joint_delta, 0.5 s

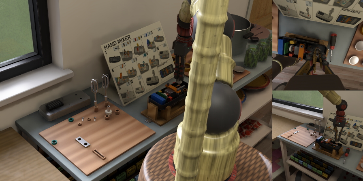R joints 51 55 19 55 0 50 -62, 512 -594 147, 0 -1 -100, 19 -98 1, 9. Torso joints 377. Base. Camera -300 695 1038, 53 -64 -55, -75 -66 5

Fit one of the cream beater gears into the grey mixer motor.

R499510503495500492501498 B500500500
